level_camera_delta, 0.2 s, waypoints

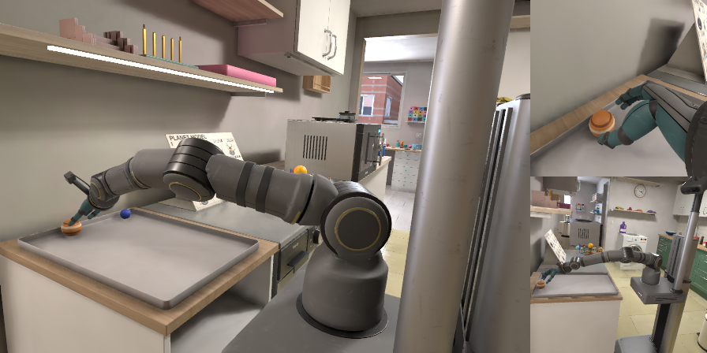R -482 294 829, -70 71 4, 5 0 100, 59, tips 12 4 104, 18 75 106, 4 75 105. Base. Camera 348, 1 18 98, 100 -5 0

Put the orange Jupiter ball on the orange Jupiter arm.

R486515501500500500497t500503500i500498500m500499500
